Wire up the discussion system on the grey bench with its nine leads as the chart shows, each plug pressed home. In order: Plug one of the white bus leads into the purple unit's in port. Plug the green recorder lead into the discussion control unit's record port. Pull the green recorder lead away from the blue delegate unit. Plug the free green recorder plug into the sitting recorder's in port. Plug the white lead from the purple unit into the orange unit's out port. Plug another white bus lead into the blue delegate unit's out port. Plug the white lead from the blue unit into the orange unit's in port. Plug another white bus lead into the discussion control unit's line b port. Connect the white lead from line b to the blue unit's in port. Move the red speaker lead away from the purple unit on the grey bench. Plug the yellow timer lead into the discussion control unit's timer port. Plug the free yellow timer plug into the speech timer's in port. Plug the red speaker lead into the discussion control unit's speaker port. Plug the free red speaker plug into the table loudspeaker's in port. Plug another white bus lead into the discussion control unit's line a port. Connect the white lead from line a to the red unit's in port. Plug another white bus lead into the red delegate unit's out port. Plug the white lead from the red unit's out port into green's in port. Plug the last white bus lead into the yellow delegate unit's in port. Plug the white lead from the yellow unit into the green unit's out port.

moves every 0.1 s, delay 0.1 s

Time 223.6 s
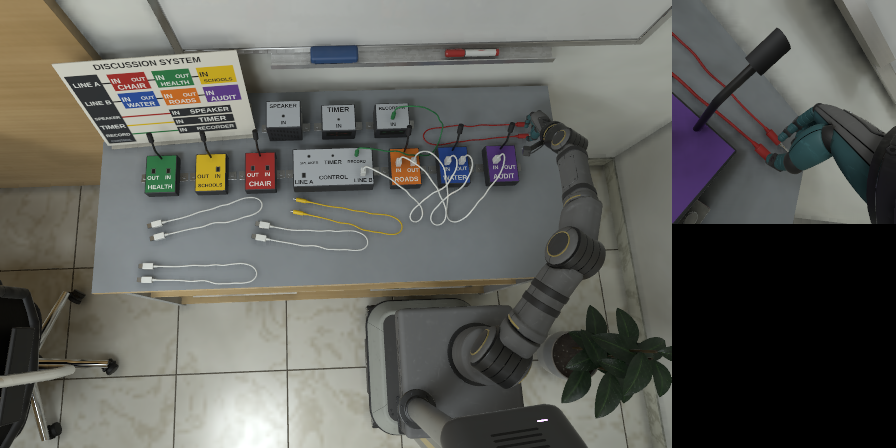C577 R635810392503600506494495600013t513522605i513558606m505537562e620736292

R500521502
R500517501
R500511501
R500506500
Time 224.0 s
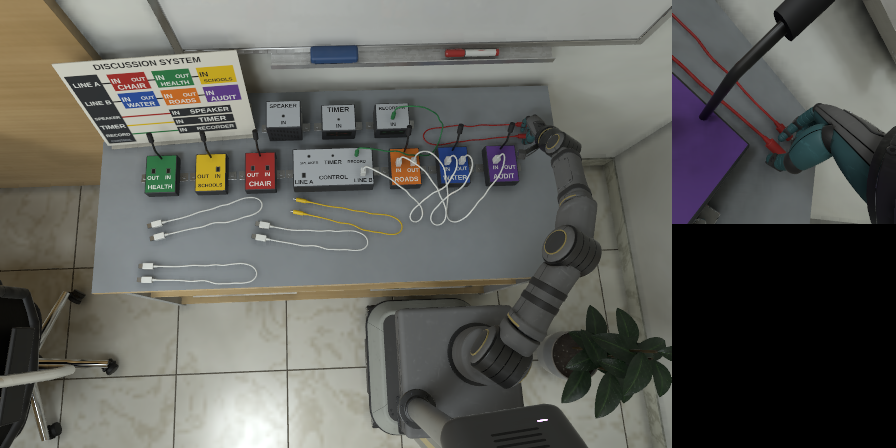C577 R635817392503600505495495600013t513522605i513558606m505537562e620740294

R500502500
R500502500
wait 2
Rt500503500i500497500
Rt500505500i500494500
Ri500494500
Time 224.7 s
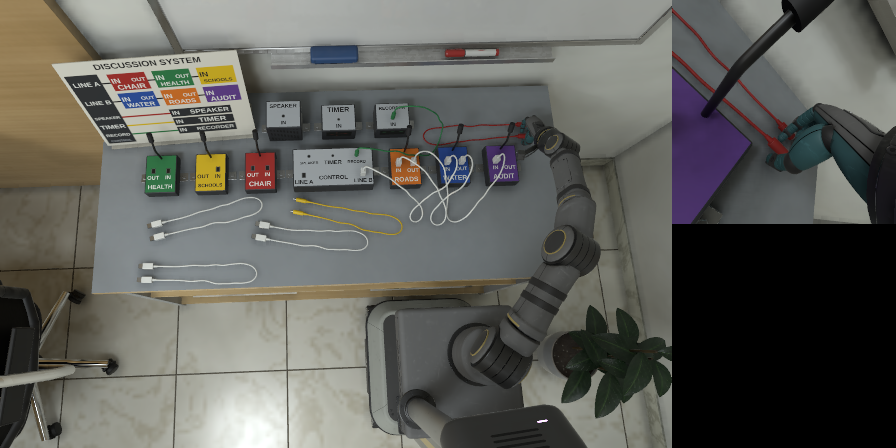C577 R635818392503600506495495600013t513522605i513557606m505537562e620740294

Rt500506500i500494500
Rt500506500i501494500
Rt500506500i501494500
hold
